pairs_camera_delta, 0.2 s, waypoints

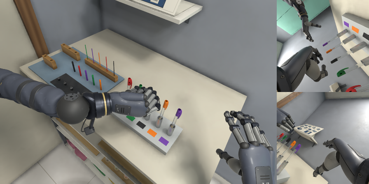R 227 112 433, -10 -37 92, 4 -93 -37, 96, tips 15 -12 123, 21 106 124, 4 106 125, -13 107 122, -28 104 102. L 35 1 500, 55 -50 67, -83 -45 34, 8, tips 17 -30 106, 18 -64 108, 7 -43 74, -10 -40 66, -21 -39 59. Base. Camera 553, 8 -68 -72

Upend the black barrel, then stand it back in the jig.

R: position x=+0 y=+0 z=+0 thumb thumb_x=+0 thumb_y=+0 thumb_z=+0 index index_x=+0 index_y=+0 index_z=+0 ring ring_x=+0 ring_y=+0 ring_z=+0 little little_x=+0 little_y=+0 little_z=+0 | L: position x=+0 y=+0 z=+0 rotation rx=-0.2 ry=+0.1 rz=-0.3 grip=+1 thumb thumb_x=+0 thumb_y=+0 thumb_z=+0 index index_x=+0 index_y=+0 index_z=+0 middle middle_x=+0 middle_y=+0 middle_z=+0 ring ring_x=+0 ring_y=+0 ring_z=+0 little little_x=-1 little_y=+0 little_z=-1 | base forward=+0 left=+0 turn_left=+0.0
